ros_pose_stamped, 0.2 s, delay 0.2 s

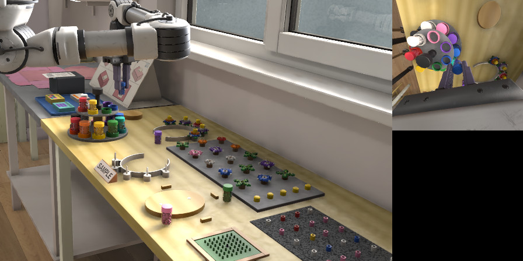R 551 284 147, 0 0 -100, 87 49 0, 21. Base. Camera 256 -1178 488, 33 89 -31, 94 -33 5
pose: {position: {x: 0.5512, y: 0.2839, z: 0.1469}, orientation: {x: -0.506, y: -0.862, z: -0.001, w: 0.000}}
gripper: {position: 0.0211}
base: {forward: 0.0000, left: 0.0000, turn_left: 0.000}

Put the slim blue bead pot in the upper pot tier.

pose: {position: {x: 0.5209, y: 0.2653, z: 0.1355}, orientation: {x: -0.484, y: -0.875, z: 0.002, w: 0.003}}
gripper: {position: 0.0161}
base: {forward: -0.0001, left: 0.0000, turn_left: 0.000}
